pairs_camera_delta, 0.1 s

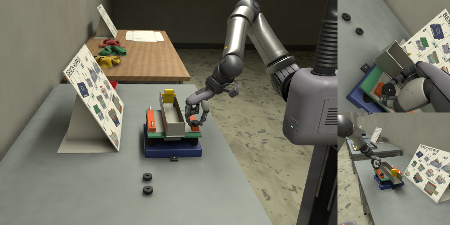R 84 30 1025, -2 93 38, -100 -2 -2, 10, tips 12 24 104, 13 57 105, 5 37 53, -9 35 48. Base. Camera 522, 4 -92 -38

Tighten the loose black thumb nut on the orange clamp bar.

position x=+0 y=+0 z=+0 rotation rx=-0.5 ry=+10.0 rz=+4.4 grip=-10 thumb thumb_x=+3 thumb_y=+14 thumb_z=-4 index index_x=+2 index_y=-16 index_z=-5 middle middle_x=+0 middle_y=+0 middle_z=+0 ring ring_x=+0 ring_y=+1 ring_z=-1 | base forward=+0 left=+0 turn_left=+0.0
